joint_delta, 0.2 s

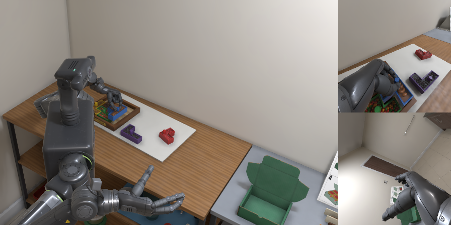R joints 97 130 -51 131 106 -36 115, 268 -431 636, 78 60 16, 62 -76 -20, 96, tips 15 -12 123, 21 106 124, 4 106 125, -13 107 122, -28 104 102. L joints -46 39 63 87 99 -67 -13, 183 613 111, 27 -52 -81, -87 -49 2, 3, tips 15 -34 124, 16 -60 125, 7 -45 63, -10 -43 56, -22 -41 51. Torso joints 379. Base. Camera 106 -1195 1474, 16 78 -61, 99 -14 7

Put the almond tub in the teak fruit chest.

L516493494479519492481497t502488496i502511496m500501500r500501500l501500501 B500500500
